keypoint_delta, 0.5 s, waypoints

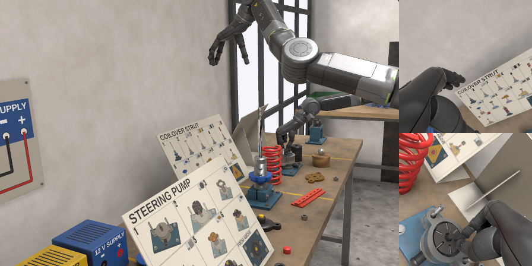R 356 480 1628, -5 100 4, -99 -5 9, 0, tips 16 38 124, 17 51 125, 6 45 63, -10 43 56, -22 41 51. L 103 65 1317, 0 100 0, 88 0 -47, 96, tips 15 12 123, 21 -106 124, 4 -106 125, -13 -107 122, -28 -104 102. Base. Camera 567, -1 23 97, 100 5 0

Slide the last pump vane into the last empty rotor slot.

R506503506491501491491500491t503513496i502491497m500500500r500499500l501500500 L499500500501500499501501499 B500500500
